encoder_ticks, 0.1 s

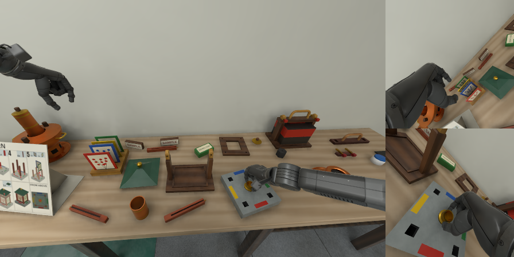R joints 86 44 -117 99 47 -32 54, 497 -161 59, 0 0 -100, 87 49 0, 19, tips 15 23 124, 15 70 126, 6 45 62, -10 43 56, -22 42 50. L joints 167 77 -145 85 100 -75 2, 433 537 429, 0 0 -100, -100 0 0, 24, tips 15 -20 125, 15 -73 125, 6 -43 74, -10 -40 66, -22 -39 60. Torso joints 353. Base. Camera 80 19 659, 78 16 -61, 20 -98 0
3025,2551,714,3178,2583,1686,2658,19,15,23,124,15,70,126,6,45,62,-10,43,56,-22,42,50,3945,2930,399,3012,3182,1200,2071,24,15,-20,125,15,-73,125,6,-43,74,-10,-40,66,-22,-39,60,353,0,0,2048

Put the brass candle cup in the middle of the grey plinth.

3023,2551,714,3177,2582,1687,2658,22,15,20,124,15,72,125,6,45,62,-10,43,56,-22,41,51,3945,2930,399,3012,3182,1200,2070,23,15,-20,125,15,-74,125,6,-44,75,-10,-40,66,-21,-40,59,353,0,0,2048
